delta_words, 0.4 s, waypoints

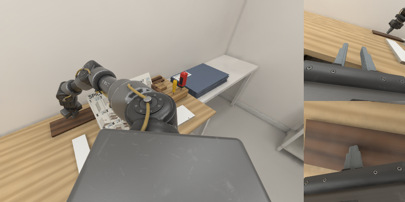R -533 657 577, -35 91 23, 54 0 84, 0. L -407 640 -39, -72 1 69, 69 -1 72, 32. Base. Head -85 42. Camera 699, 0 67 74, 100 0 0

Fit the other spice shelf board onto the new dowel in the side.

R left 1 down 19 tipaway 0 open 1 L right 0 B500500500
